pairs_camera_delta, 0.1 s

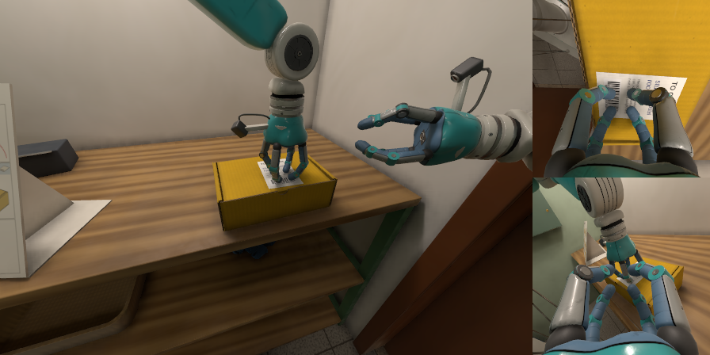R 164 -70 293, -93 -11 35, 24 53 81, 31, tips 0 -22 123, 22 0 123, 0 22 123, -22 0 123. L 36 -11 389, 0 83 55, -89 -25 37, 26, tips 0 20 122, 20 0 123, 0 -20 123, -20 0 122. Base. Head 13 33. Camera 1142, 0 -84 -54

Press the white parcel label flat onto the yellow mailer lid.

R: position x=+0 y=+0 z=+1 rotation rx=-0.1 ry=+0.0 rz=+0.0 grip=+1 thumb thumb_x=+0 thumb_y=+0 thumb_z=+0 index index_x=+0 index_y=+0 index_z=+0 middle middle_x=+0 middle_y=+0 middle_z=+0 ring ring_x=+0 ring_y=+0 ring_z=+0 | L: position x=+0 y=+4 z=+1 rotation rx=-0.7 ry=+0.3 rz=-0.1 grip=+1 thumb thumb_x=+0 thumb_y=+0 thumb_z=+1 index index_x=+0 index_y=+0 index_z=+0 middle middle_x=+0 middle_y=+0 middle_z=+0 ring ring_x=-1 ring_y=+0 ring_z=+1 | base forward=+0 left=+0 turn_left=+0.0
